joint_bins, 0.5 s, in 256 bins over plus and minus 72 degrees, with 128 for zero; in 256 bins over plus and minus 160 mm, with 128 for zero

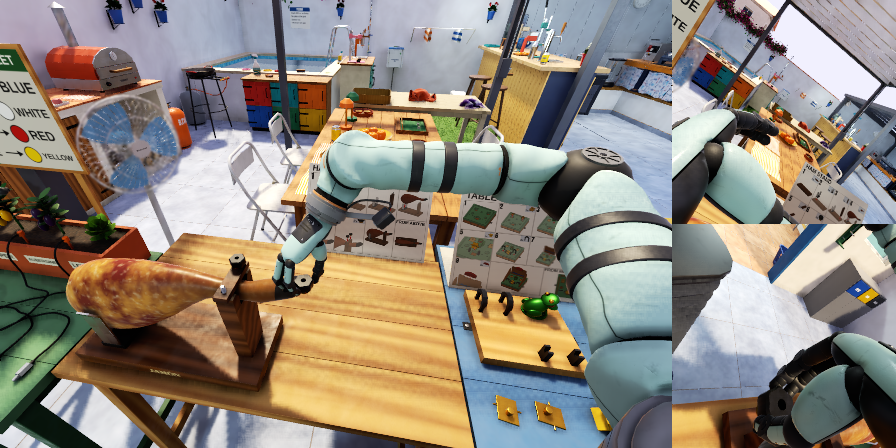R joints 87 63 -74 106 148 -74 -31, 404 -100 329, -1 0 -100, -26 97 0, 24, tips 13 20 104, 18 55 105, 4 57 106. L joints 71 81 -74 73 -149 -58 0, 570 306 458, -6 -100 -6, -100 7 -6, 81, tips 12 18 99, 18 -97 100, 4 -98 101. Torso joints 330. Base. Head -21 34. Camera 100 -31 676, 75 -30 -59, -36 -93 2

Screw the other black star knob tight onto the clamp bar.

138 89 124 85 124 129 133 29 128 128 128 128 128 128 128 128 128 127 128 128 129 128 128 127 255 128 128 128 128 128 128 128 128 128 129 128 128 128 128 128
